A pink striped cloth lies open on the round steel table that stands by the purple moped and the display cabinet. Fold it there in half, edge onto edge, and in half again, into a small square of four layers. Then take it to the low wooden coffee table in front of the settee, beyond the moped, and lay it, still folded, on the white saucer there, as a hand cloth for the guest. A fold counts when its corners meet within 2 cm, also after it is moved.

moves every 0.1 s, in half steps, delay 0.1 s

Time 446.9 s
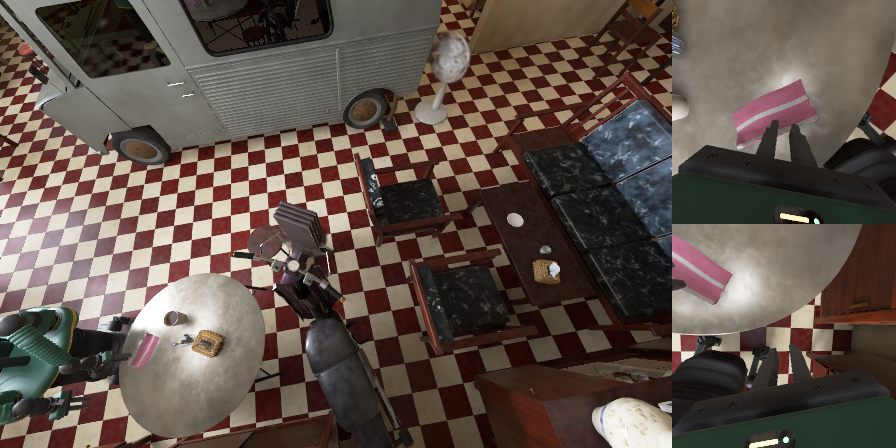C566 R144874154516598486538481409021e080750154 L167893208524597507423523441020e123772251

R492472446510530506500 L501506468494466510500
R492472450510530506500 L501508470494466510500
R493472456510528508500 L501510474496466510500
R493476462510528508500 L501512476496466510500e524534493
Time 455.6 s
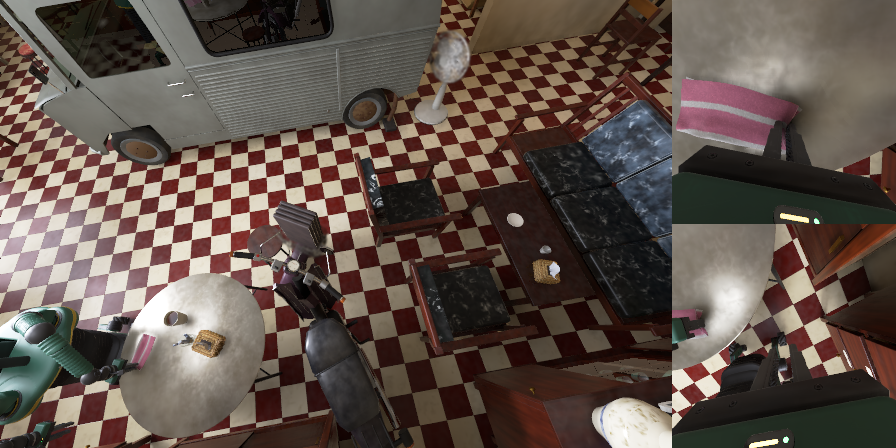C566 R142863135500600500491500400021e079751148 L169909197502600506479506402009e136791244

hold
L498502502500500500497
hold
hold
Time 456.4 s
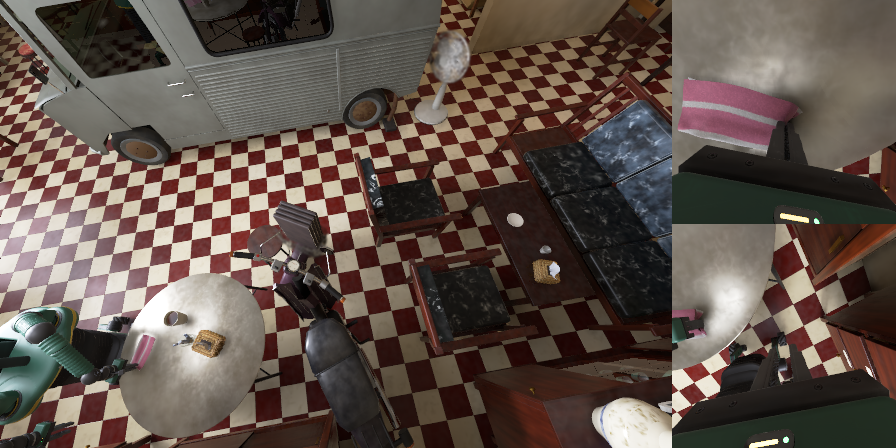C566 R142863135500600500491500400021e079751148 L169908197501600505479505402003e136791244

L498502502500500500500
hold
hold
L500488510494500502500
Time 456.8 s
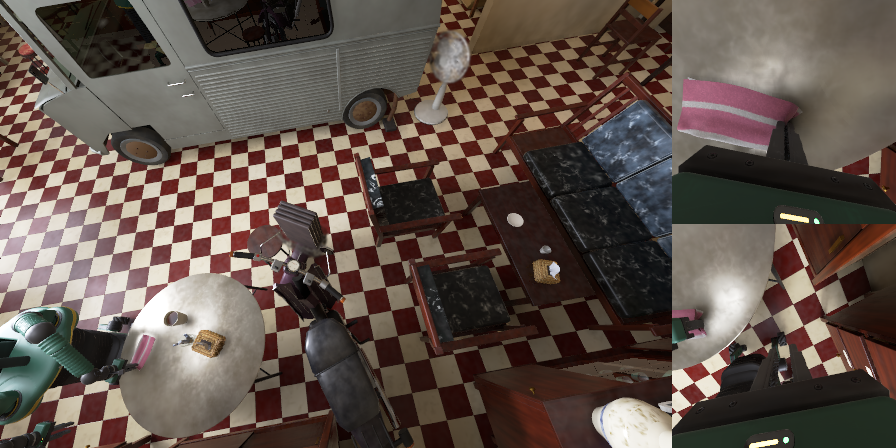C566 R142863135500600500491500400021e079751148 L169908197501600505479505402003e136791244

L501472518488502504500
L505456530482502505500
L507450540476502507500
L508452548470504509500
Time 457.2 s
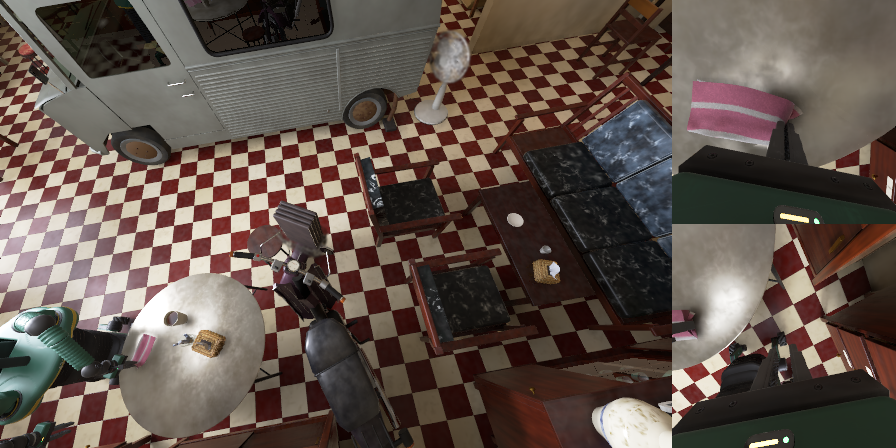C566 R143863135500600500491500400021e079751148 L170902201499600495478495403003e135788253

L508458556466504509500e492514632
L510470562466504511500e491546646
L512478566464504511500e487572646
L514488569462504511500e479596639
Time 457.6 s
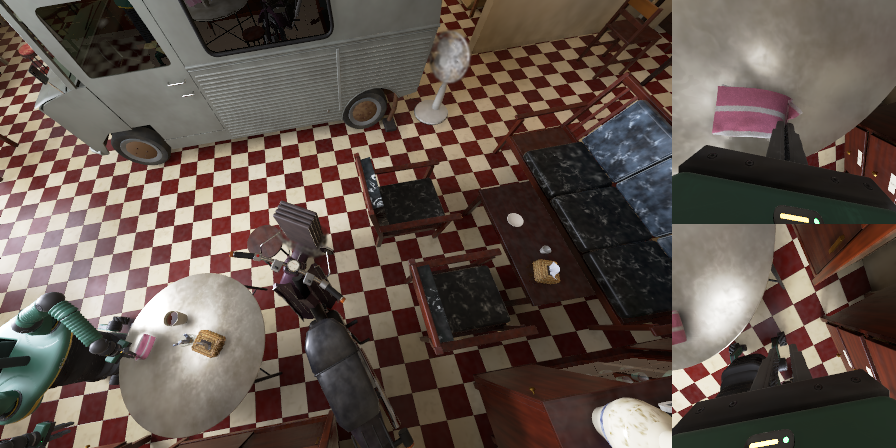C566 R142863135500600500491500400021e079751148 L172895213492596472476471407003e132789279

L512498568464504509500e474614623
L512512566466504509500e469624601
L510518560468504509500e470622573
L505514538480502507500e481580537
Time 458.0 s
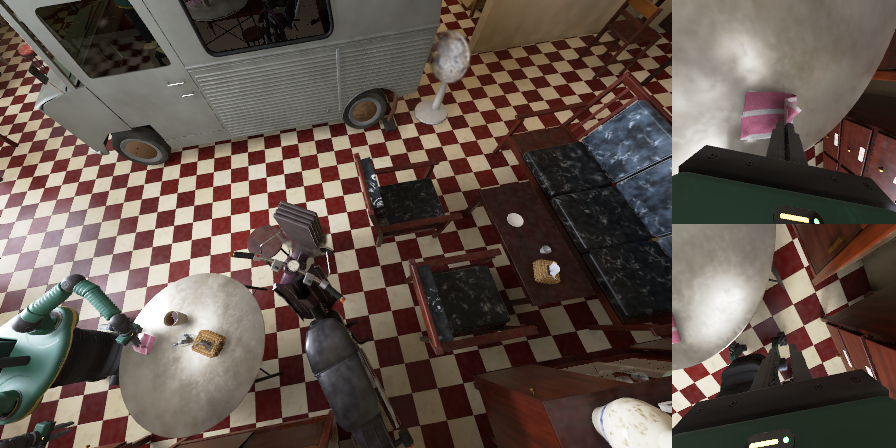C566 R142862135500600500491500400021e079751148 L175896227485584449476446419003e127811305

hold
L498500500500500500500
hold
hold
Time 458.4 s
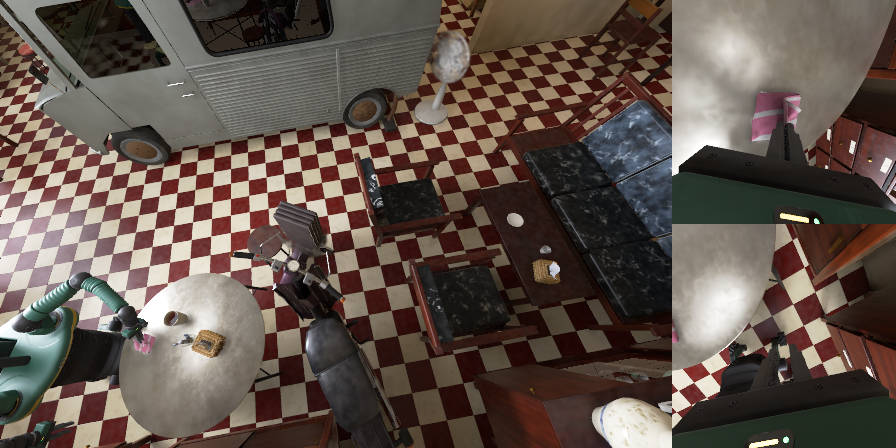C566 R143862135500600500491500400021e078751148 L175897230483581443477441423003e124821310

hold
hold
L500496498
L500496496
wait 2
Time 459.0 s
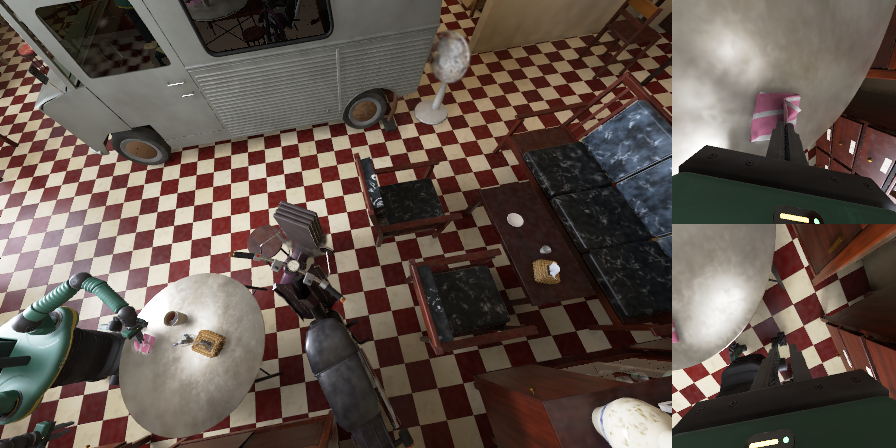C566 R143863135500600500491500400021e078751148 L176897230483581443477441423003e124821310

hold
Re502500496 L502506512490500504500e492546510
L505514522480500505500e479608517
L505520522478498507500e472640509
L503522516482498505500e472636491
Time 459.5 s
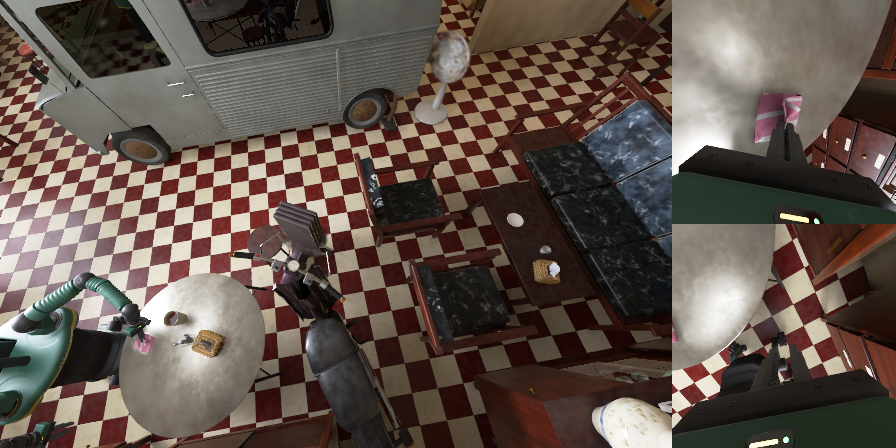C566 R142863135500600500490500400021e078751148 L176899232481576438478435427003e122832312

L502518508486500504500e479610477
L498516504490500504500e485586471
L498510500e493548480
hold
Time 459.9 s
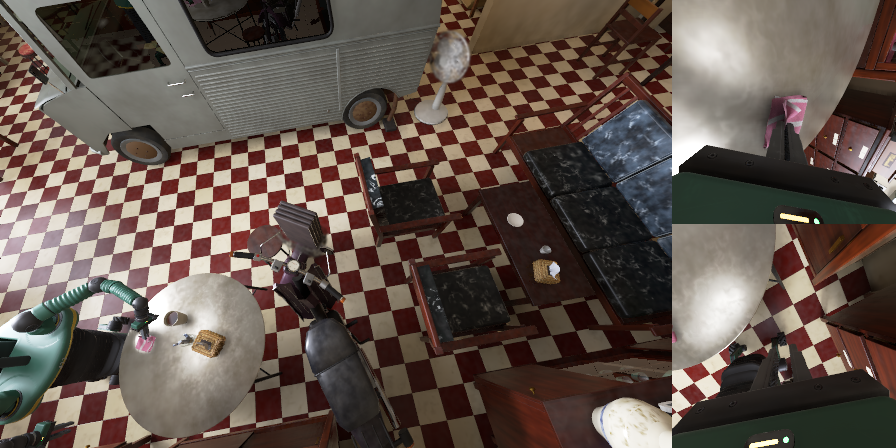C566 R143862135500600500491500400021e078751148 L177904235479567429481426436003e117858308

hold
hold
L498498500500500500517
hold
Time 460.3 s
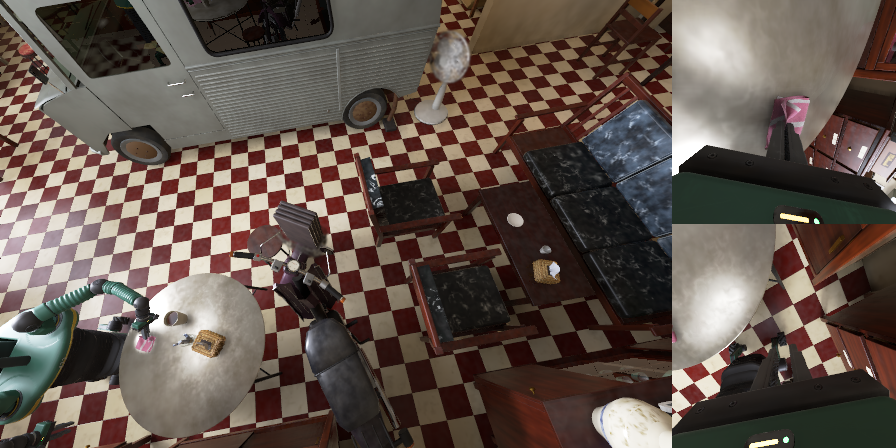C566 R142863135500600500491500400021e078751148 L177904235479567429481426435003e117858308

hold
hold
L500490506
L501478516
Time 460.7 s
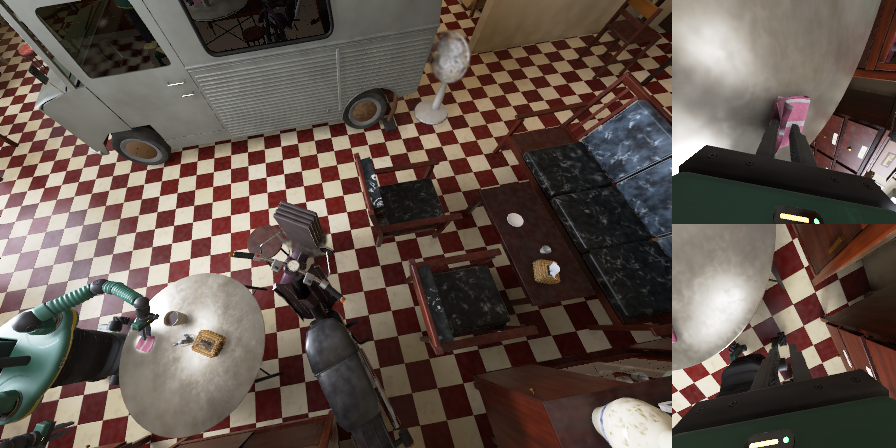C566 R143863135500600500491500400021e078751148 L177904235479567429481426435020e117857308

L499464526502498498500
L493452532508498496500
L483442531514498496500e489468526
L471434527522498495500e485460532
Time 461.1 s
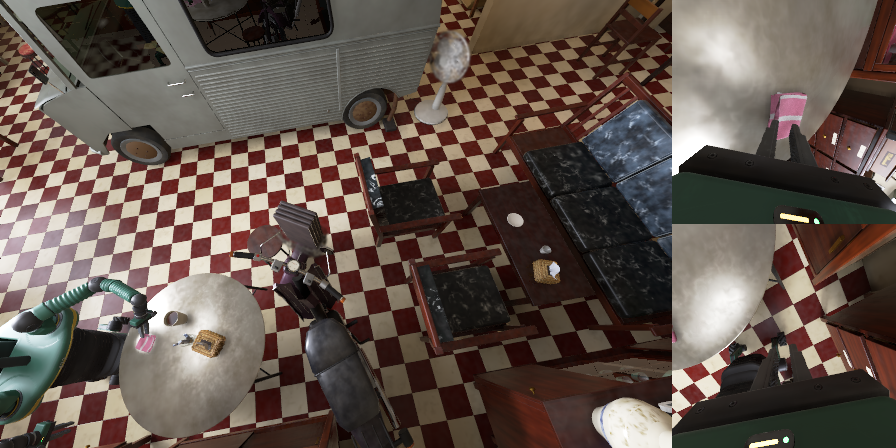C566 R143863135500600500491500400021e078751148 L176896241481570432481429432020e115852313

L457432519526498493500
L446432506528496493500
L440430498528496493500
L438432494528498493500
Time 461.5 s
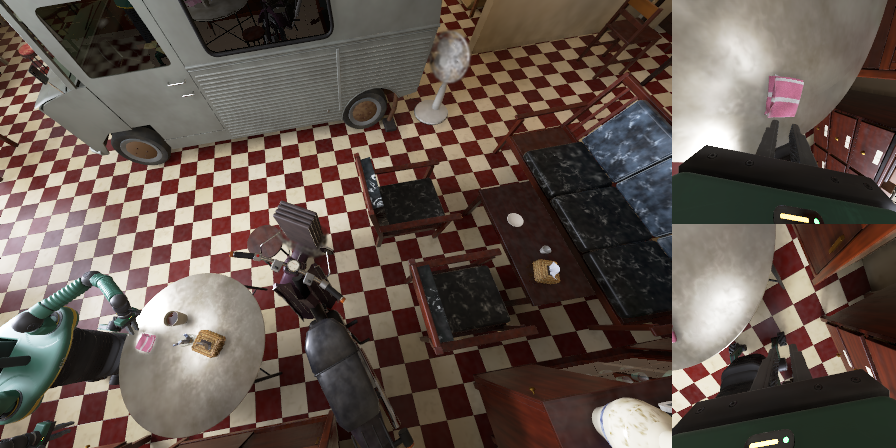C566 R142863135500600500491500400021e078751148 L168884244486582444480442421020e111844319

L450448494522498495500
L474474495
hold
hold
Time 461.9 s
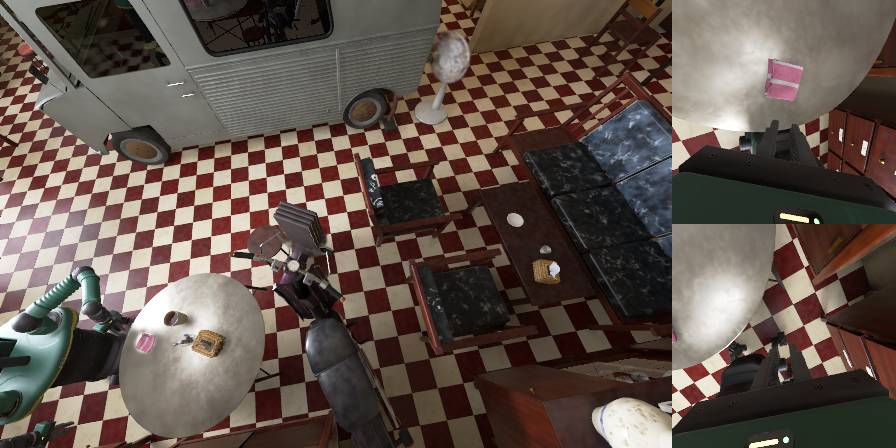C566 R142862135500600500491500400021e078751148 L159874243491590457479457412020e109834322

hold
L502500496502500498500
L512506488504496496500
L527516477508494492500e522482487
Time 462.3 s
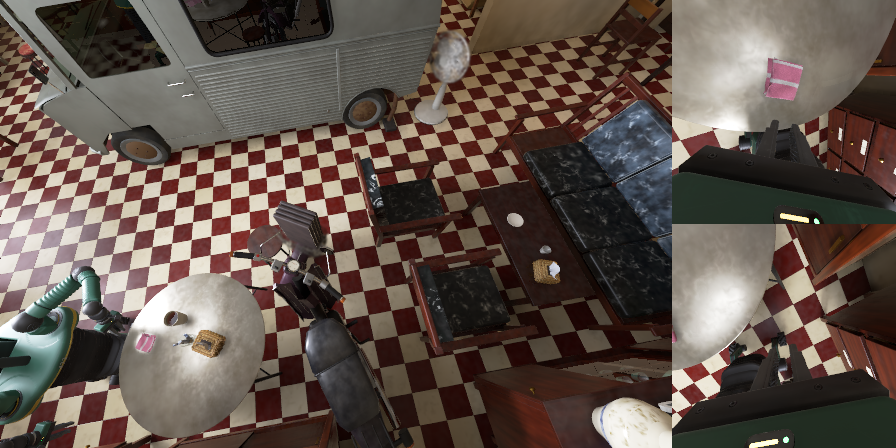C566 R142862135500600500491500400021e078751148 L160875243491590458479457412020e110834322

L539526463512490486500e529470483
L554532452515488478500e539460471
L564534442515490472500e543448465
L572536432513492464500e548440456
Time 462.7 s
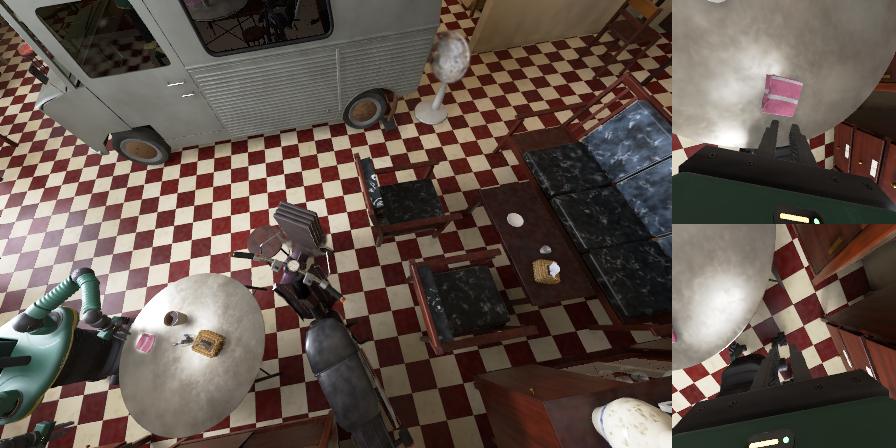C566 R143862135500600500491500400021e078751148 L168880236502594465482466408020e116828318

L579534425509496458500e548438448
L579524415504502452500e544426439
L575512406500512448500e540422431
L565500400494522450500e535420421
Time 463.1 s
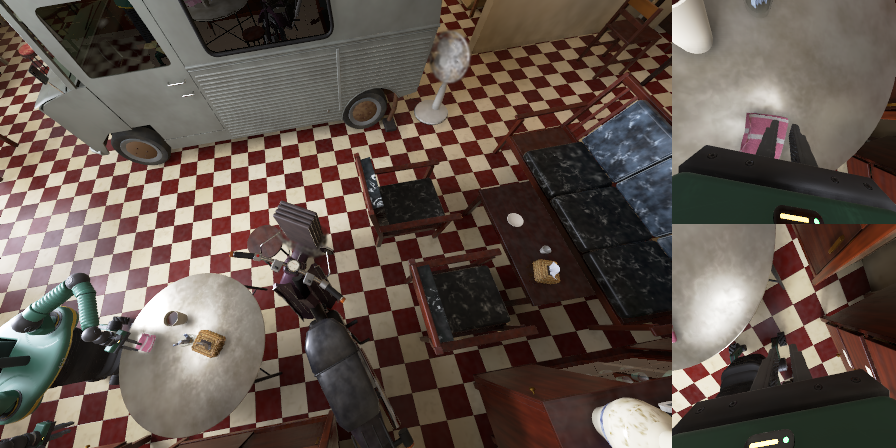C566 R143863135500600500491500400021e079751148 L186889218532590472474480405020e128810303

L548490396492534454500e525416417
L520486397489546460500e515416410
L487484402491556468500e503414410
L455486414497564480500e491416410
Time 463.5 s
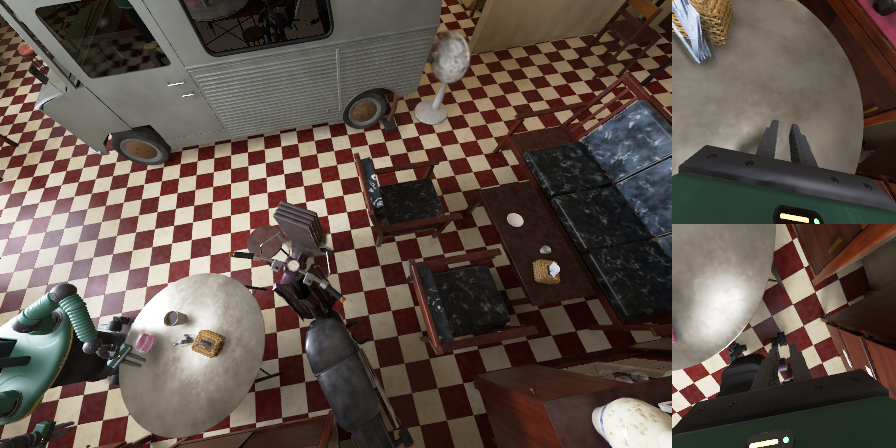C566 R143863135500600500491500400021e078751148 L195888199549577459450487415020e132797289

L430492440506568492500e481422411
L421502473518570499500e475428413
L428508510530572501500e471436413
L440512544542572501500
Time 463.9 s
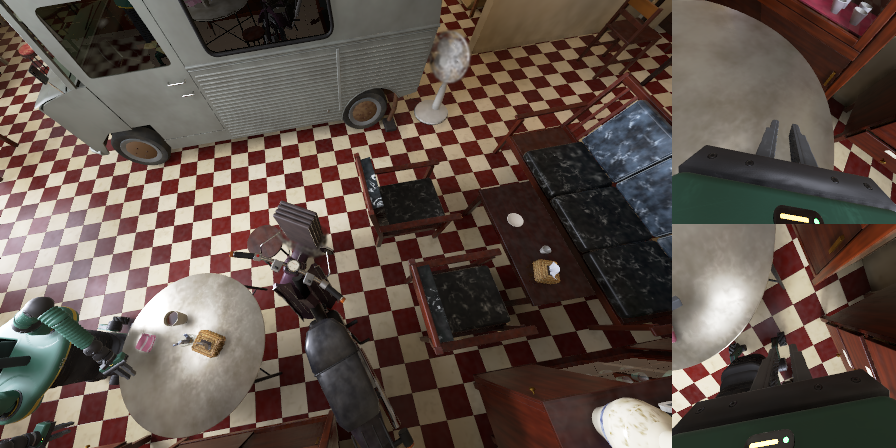C566 R142862135500600500491500400021e079751148 L181887186527577442411497454020e128777266

L460506573548568500500
L475492589550560500500
L487480600552550500500
L497468602550538500500
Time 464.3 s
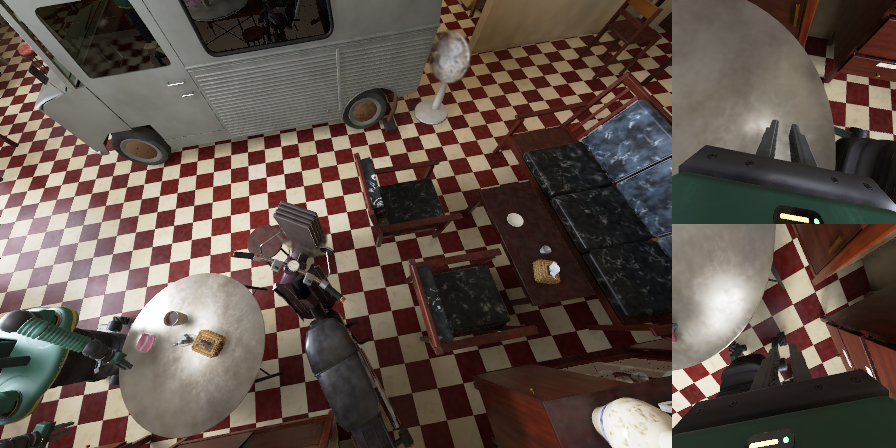C566 R142863135500600500491500400021e079751148 L174888199506592460400504494020e122771255

L503460596544530499500e471478459
L505458582538522499500e475484465
L506462564530514501500e481490475
L505472544522508501500
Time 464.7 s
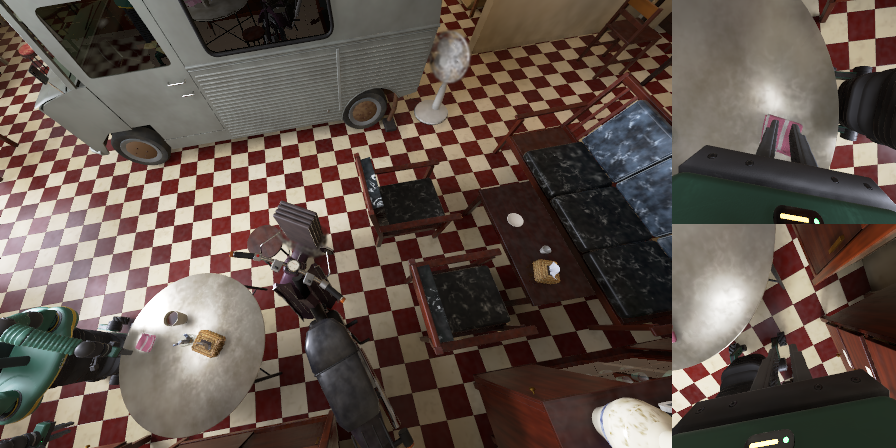C566 R142863135500600500491500400021e079751148 L174881219501599490402502519020e116765248

L503482524512506500500
hold
hold
hold
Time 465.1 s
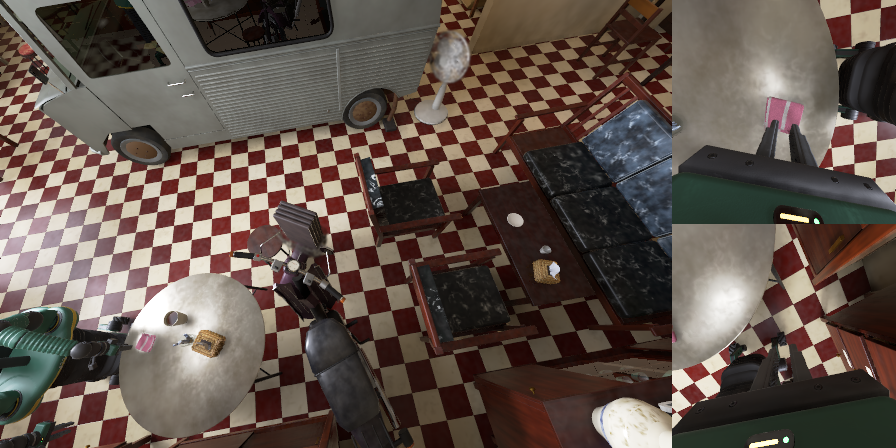C566 R142863135500600500491500400021e078751148 L175877225500600500403500523020e114765246

hold
hold
L498498502
hold
L498498502
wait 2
L498516504500500500519
L498536506
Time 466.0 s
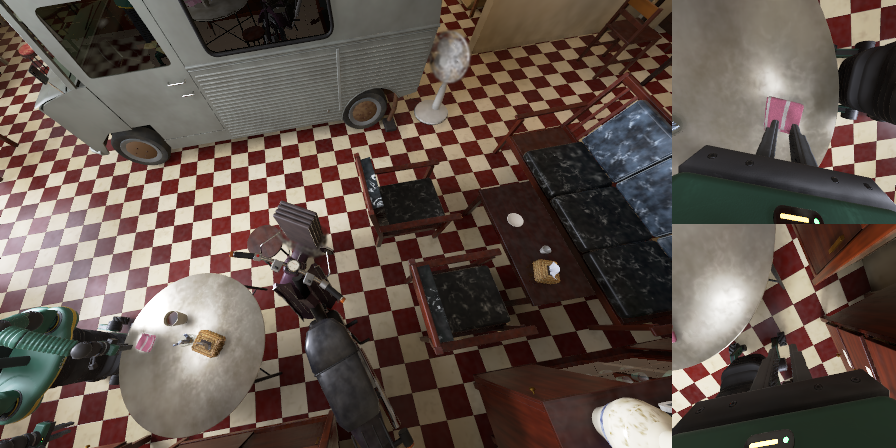C566 R142863135500600500491500400021e078751148 L175878225500600500403500523023e114765246

L500552510
L502560514
L501560518500498498500
L501558520
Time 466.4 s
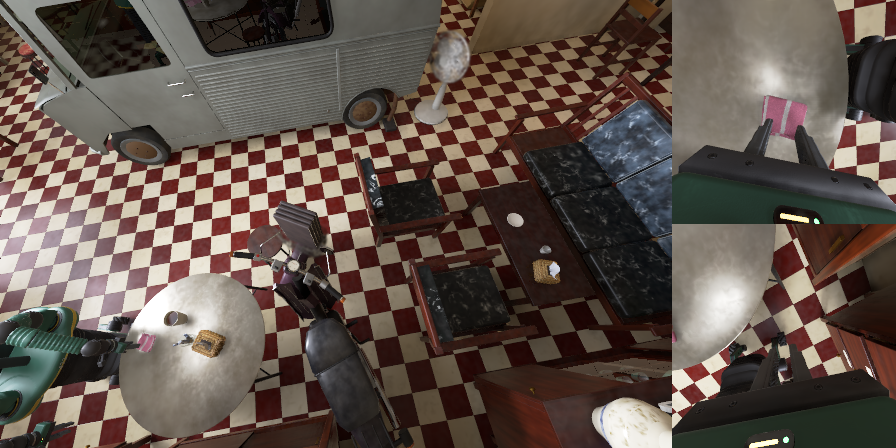C566 R143863135500600500491500400021e078751148 L175890227499600500403499523039e119769245

L501550520500500498500
L501544518
L501536518
L501528518
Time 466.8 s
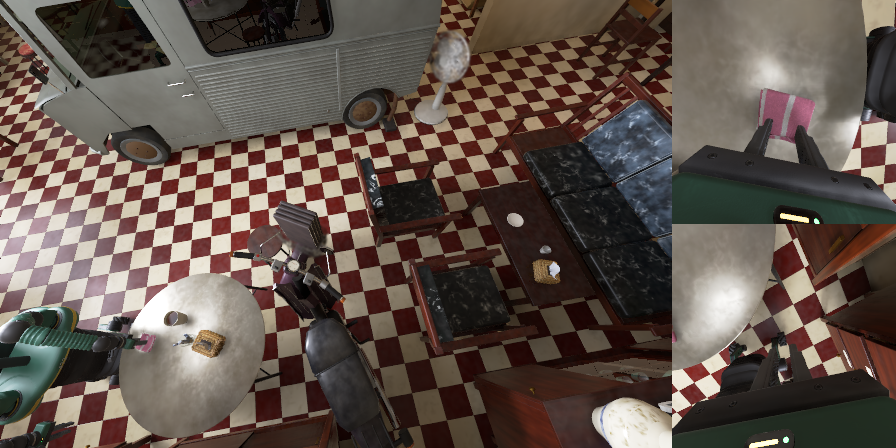C566 R142863135500600500491500400021e078751148 L176901231500600500403500523039e124774246

L503520518
L503514518
L503510518
L501508516
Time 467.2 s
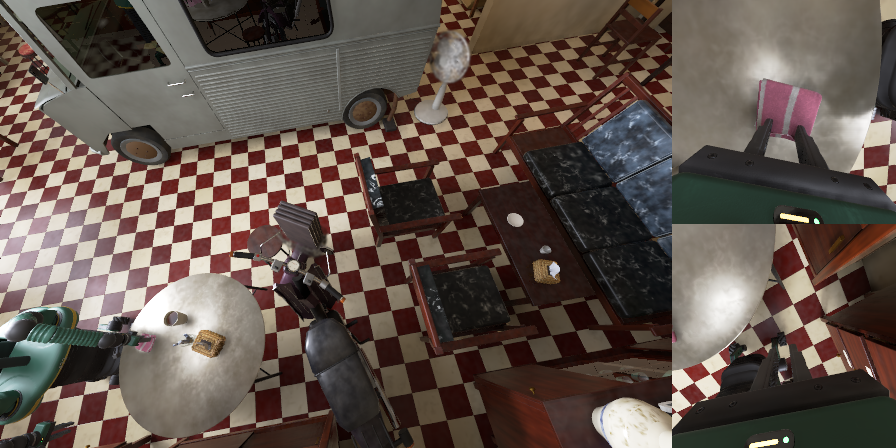C566 R142863135500600500491500400021e078751148 L177906235500600500403500523039e127777247

L502506514
L502504510
L500502506
hold
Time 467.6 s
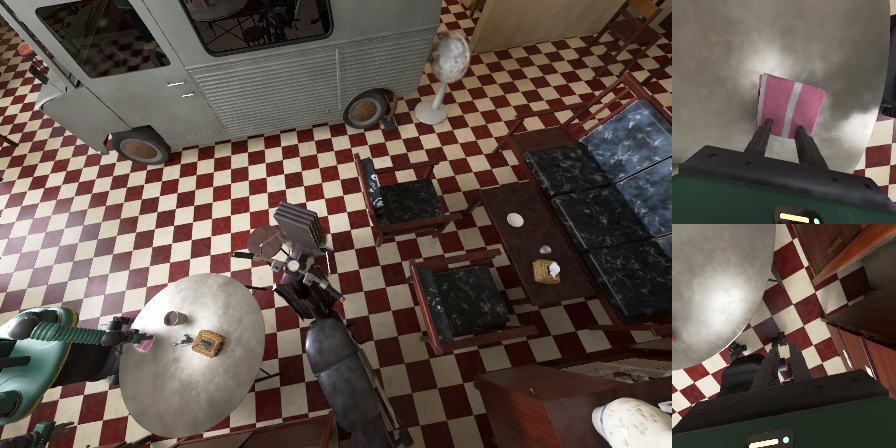C566 R142863135500600500491500400021e078751148 L177908237500600500403500523039e129779249

hold
L498484500500498500490
L498470498500494500500
L498466494500482498500
L498472492500470498500
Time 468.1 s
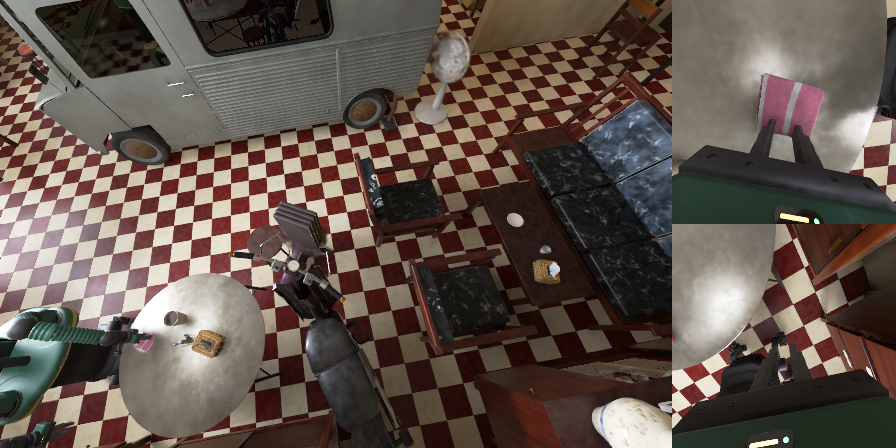C566 R143863135500600500491500400021e078751148 L177905237500600500402500521029e127777249

L496478492502464498500
L496478490502462498500
L496480488502462498500
L496484486502462498500
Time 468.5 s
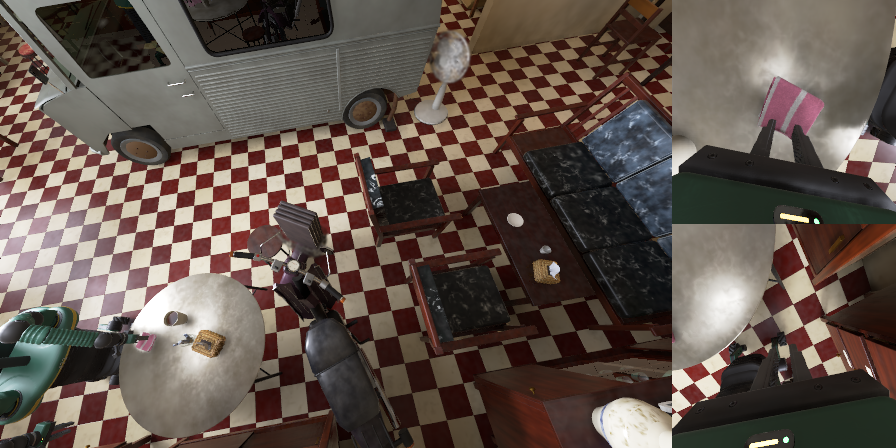C566 R143863135500600500491500400021e078751148 L177900235502600501400502496029e124774245

L496486486502462496500
L495486484500462496500
L495488484500462498500
L495492484502462498500
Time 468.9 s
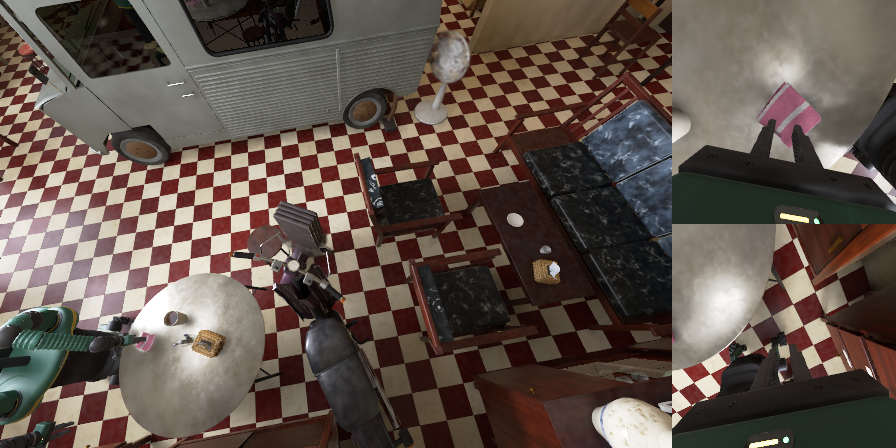C566 R143863135500600500491500400021e078751148 L176897232503600503405504468029e121772240

L495494482502462498500
L495494482502464498500
L495496482500464498500
L495498482500462498500e491506468
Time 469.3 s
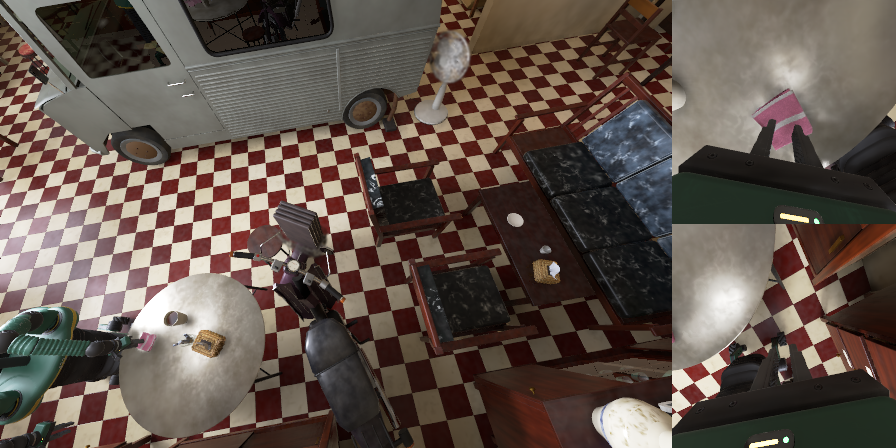C566 R142863135500600500491500400021e078751148 L175896228503600506420506440029e119772234

L495500482502462498500
L495500482502462496500
L495502484502462496500
L495504484502464498500
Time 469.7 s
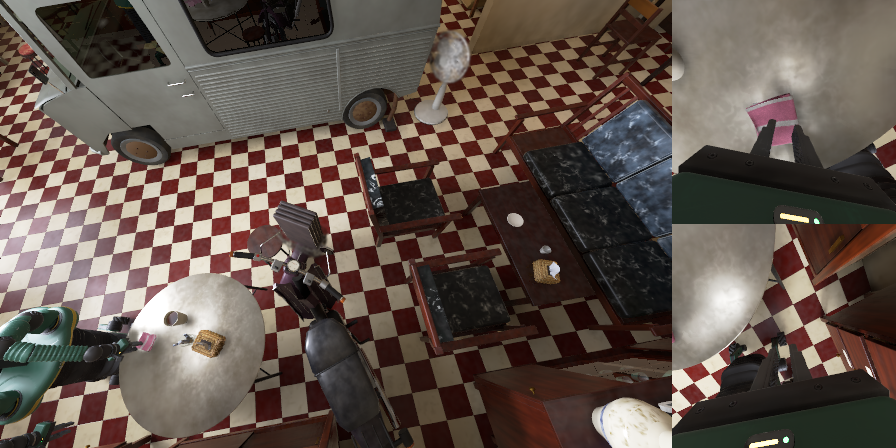C566 R142863135500600500491500400021e078751148 L174897224504600507437508422029e117773228

L495506484500464498500e504510492
L494508486500462498500e510506504
L496508488500462496500e512508504
L496508490502466498500e508510496
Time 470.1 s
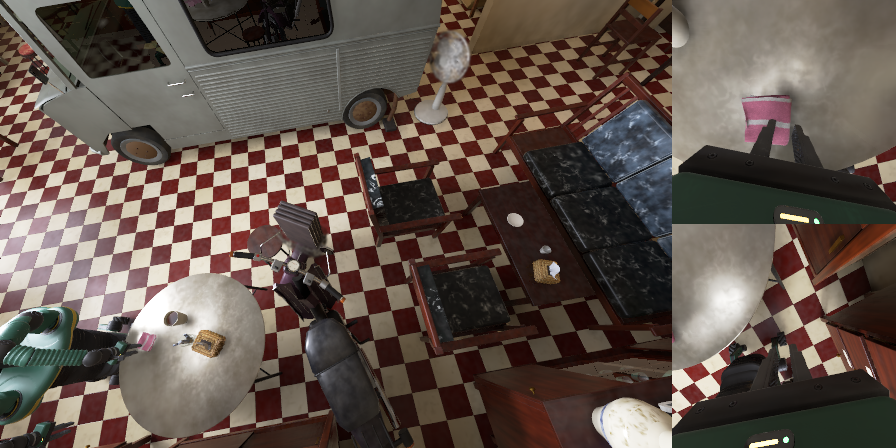C566 R143863135500600500491500400021e079751148 L173899220503600509465510407029e118775226

L496504494500478498500
hold
hold
hold
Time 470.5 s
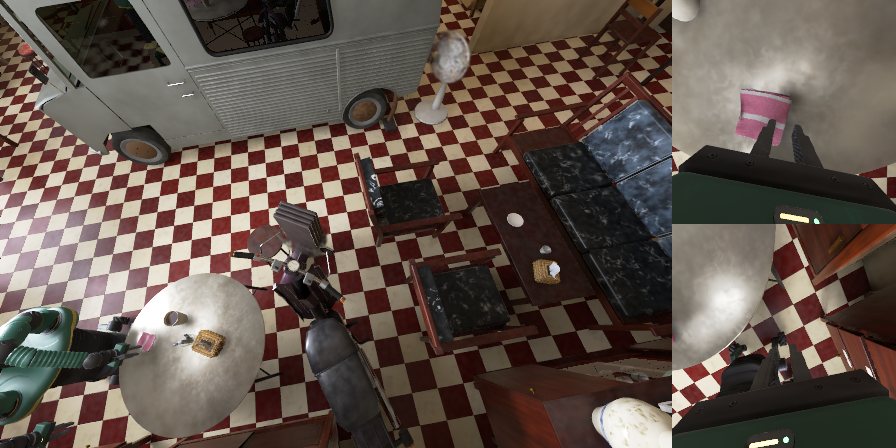C566 R142863135500600500491500400021e079751148 L173900219503599510477510403029e118776225

L500514502500498500500
L500530502
L500532502500498500500
L500526502500498500500
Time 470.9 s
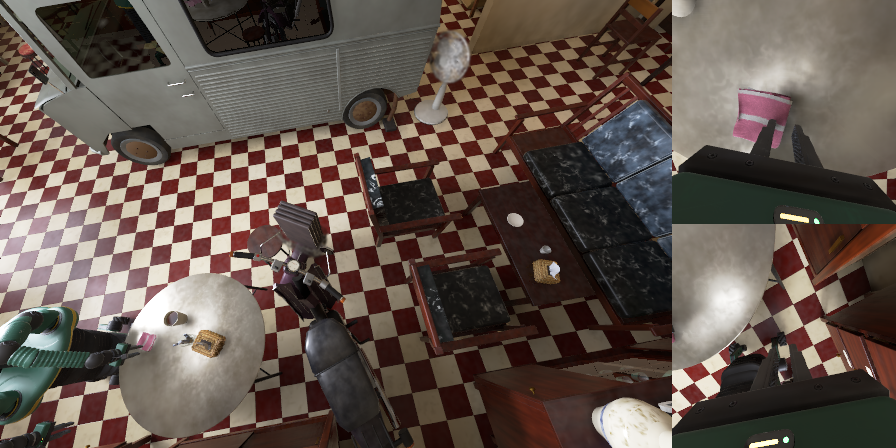C566 R142863135500600500491500400021e079751148 L173903219502599510478511403029e120778224

L500520502
L500516502
L500508500
hold
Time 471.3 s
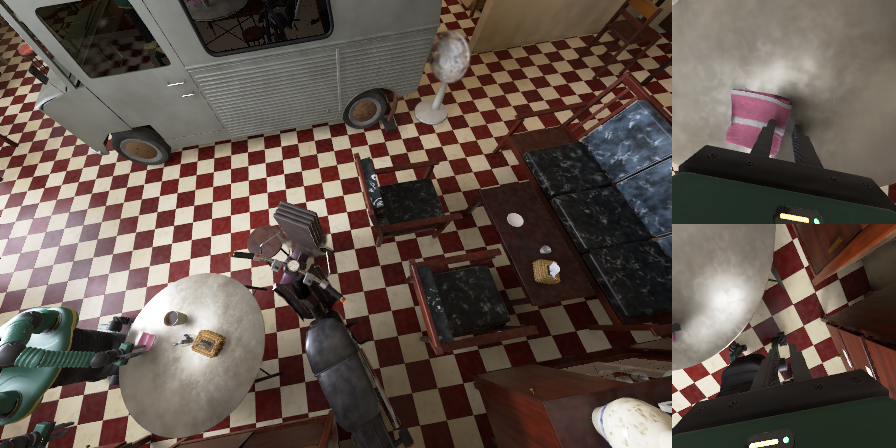C566 R142863135500600500491500400021e079751148 L173908219502599510479511403029e122781224

hold
L500504504500500500497
L500504508
L502502510502500500497
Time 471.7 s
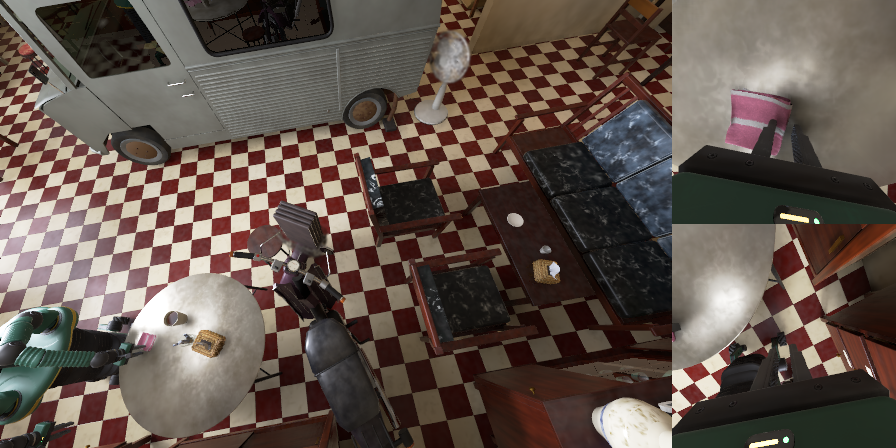C566 R142863135500600500491500400021e079751148 L173908219502599510479510403026e122781224

L502502514
L501502516502498500497
L501502516
L502502514502500500497
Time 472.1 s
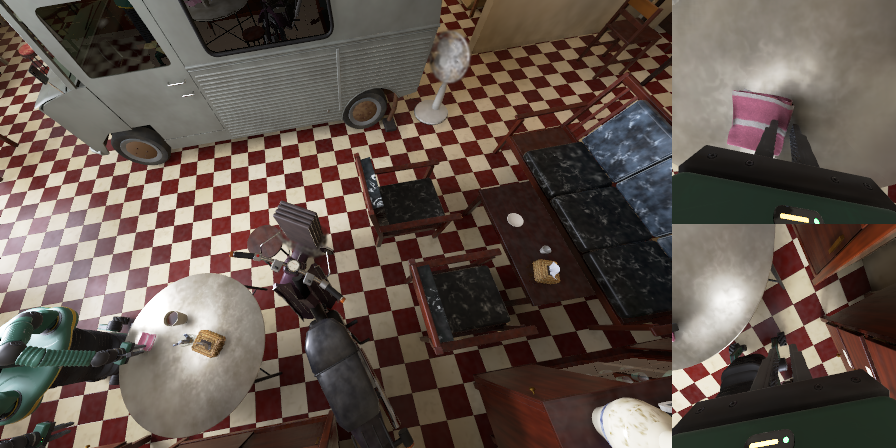C566 R142863134500600500491500400021e079751148 L174908220502599510479510403022e122781224

L502502512
L502502510500500500497
hold
L500502504500498500497
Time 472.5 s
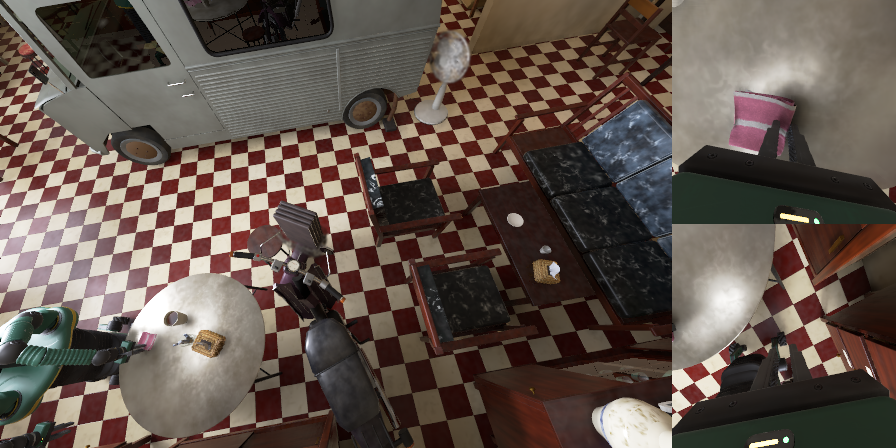C566 R142863135500600500491500400021e079751148 L174908222502599510479510403017e123781225

hold
L498502502500500500497
hold
L498502502500500500497
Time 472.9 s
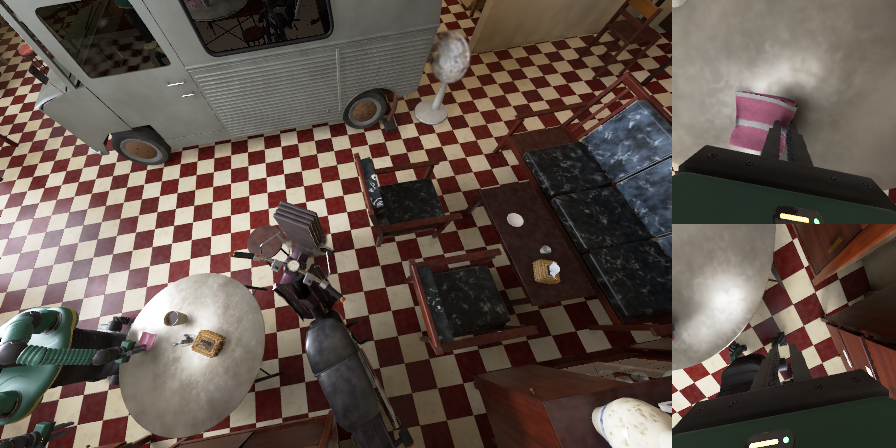C566 R142863135500600500491500400021e079751148 L174908222502599510480510403012e123781225

hold
L498502502500500500497
hold
hold
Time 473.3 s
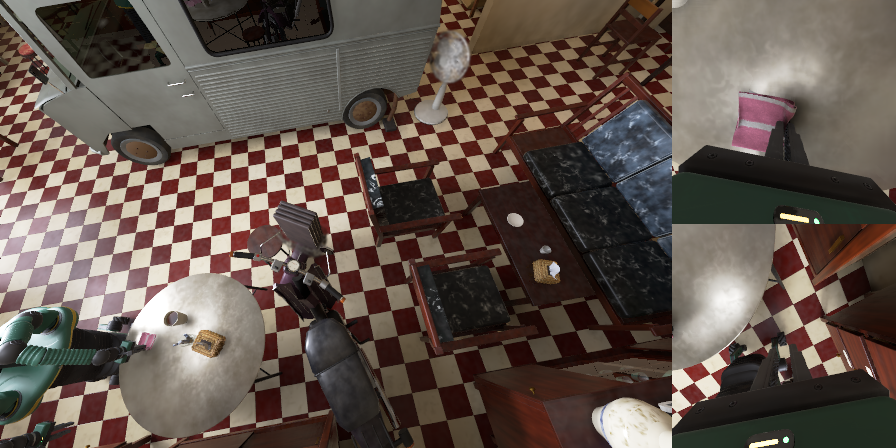C566 R142863135500600500491500400021e079751148 L174908222502599511480511403005e123781225

hold
L498490506500500500497
L500474510
L503456516
L503442522500502500500
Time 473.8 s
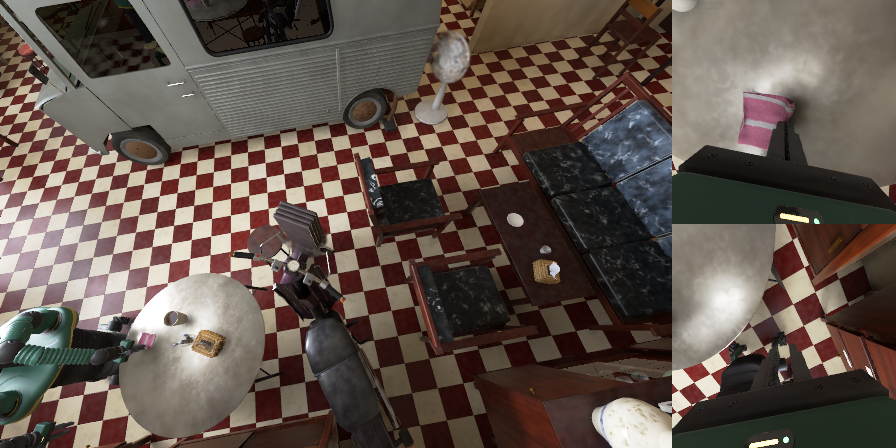C566 R143863135500600500491500400021e079751148 L174905223502599511480511403003e122780226

L503432526500508500500
L505428530502516498507
L507426530502524496500
L501426528504530496500
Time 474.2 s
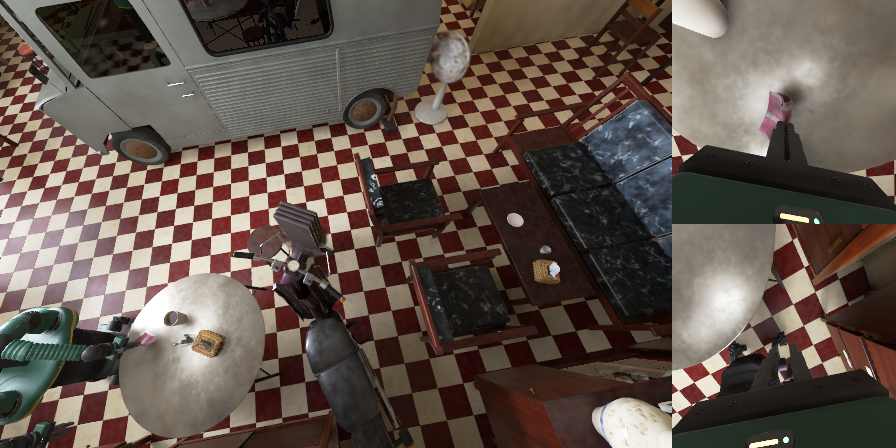C566 R142863135500600500491500400021e079751148 L176891229504599511472512405003e117771231

L497430520504534496500
L494438514504536494500
L492444510504538494500
L492450508506538494500
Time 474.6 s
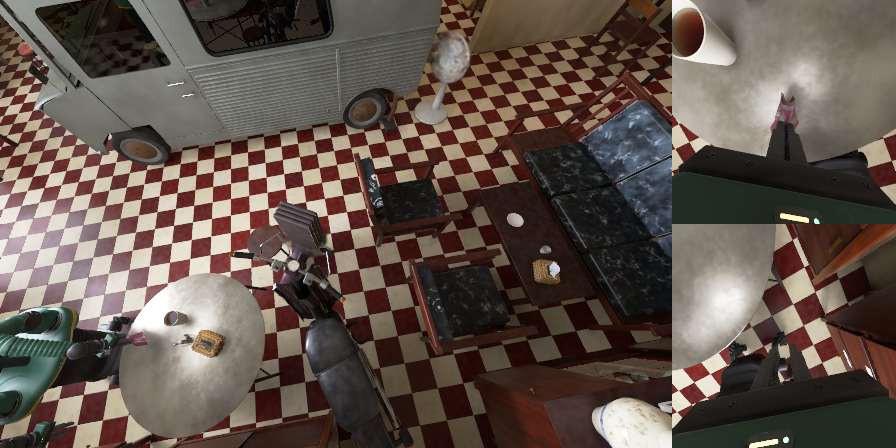C566 R142863135500600500491500400021e079751148 L175877232511599511449515415003e108762237

L492456508506536496500
L490460506504536496500
L490464508504538494500
L490470510504538494500
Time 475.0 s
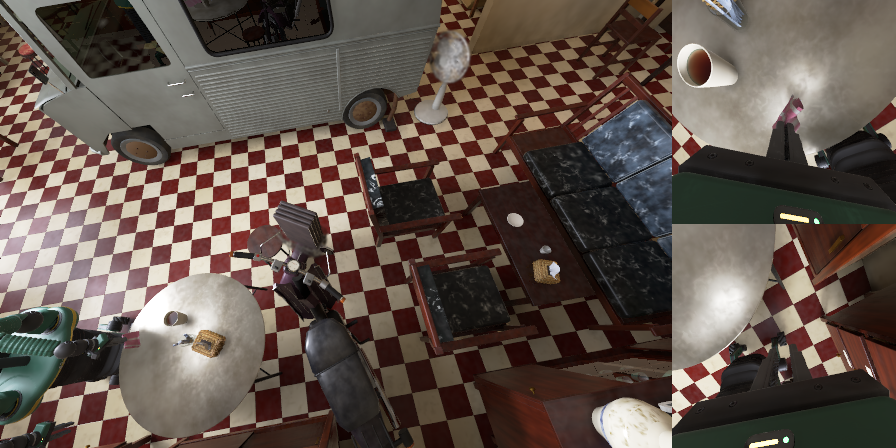C566 R143863135500600500491500400021e079751148 L173868234518598511429521433003e100757242

L490474512504536494500
L488476512504536496500
L486478512504536496500
L486480514504538494500
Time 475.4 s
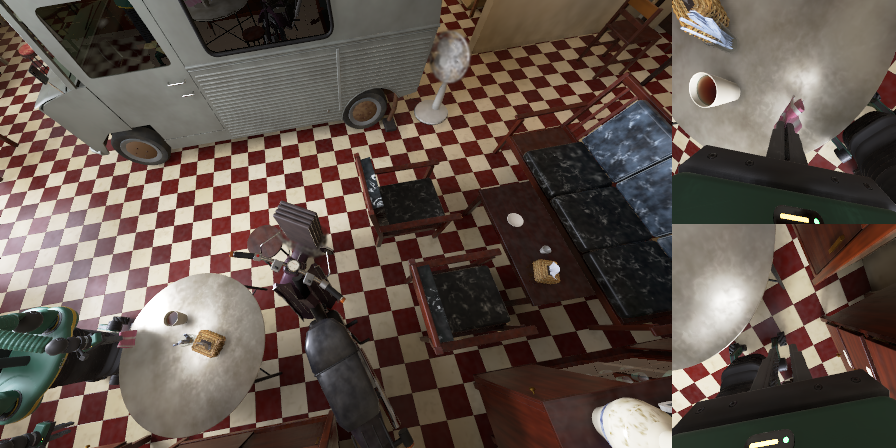C566 R142863135500600500491500400021e079751148 L171863236525596508413526459003e092752247

L486482514504538494500
L485484516504536494500
L483486515502536496500
L483488515502538496500
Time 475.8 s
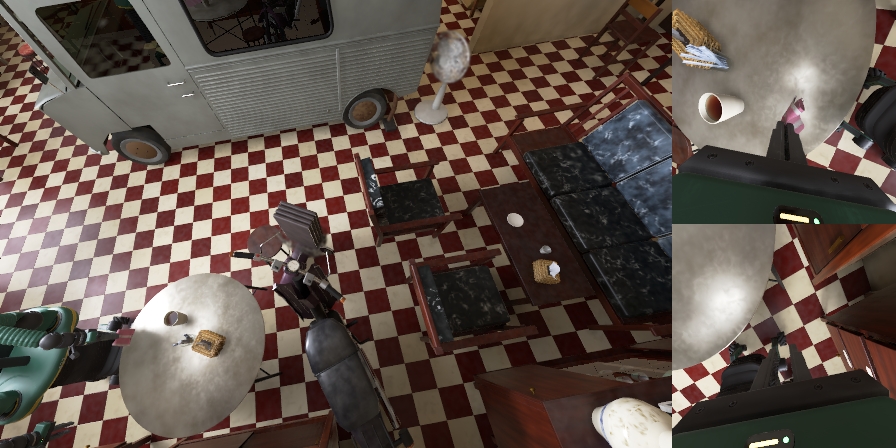C566 R142863135500600500491500400021e079751148 L168860239531595503406531485003e085750252

L483490517504538494500
L485492516504534494500
L490494510502522496500
hold
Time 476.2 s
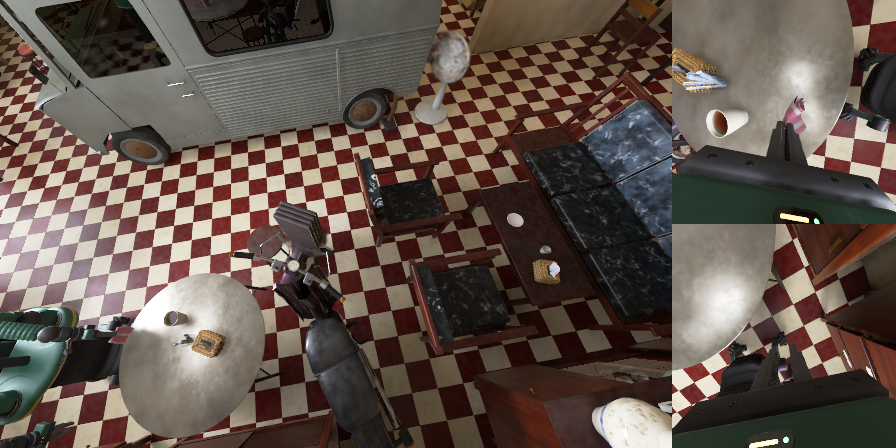C566 R142863135500600500491500400021e079751148 L165858242534594497406534506003e080749254

hold
hold
hold
hold
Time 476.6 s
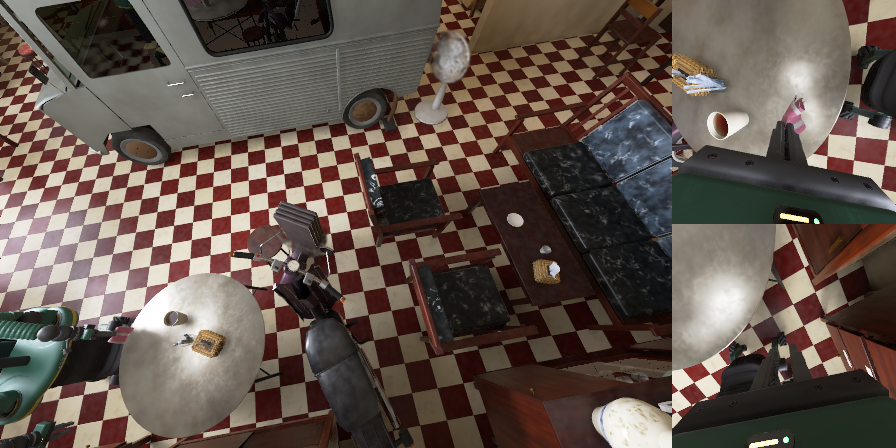C566 R142863135500600500491500400021e079751148 L165858242534594497406534508003e079748255

hold
hold
hold
hold
B500501500
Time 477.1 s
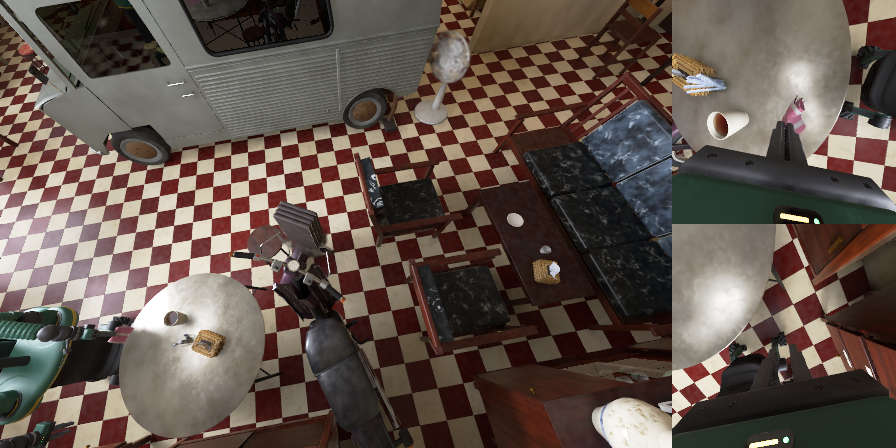C566 R142863135500600500491500400021e079751148 L165858242534594497406534508003e079748255

B499503500
B498507500
B497511500
B496516501
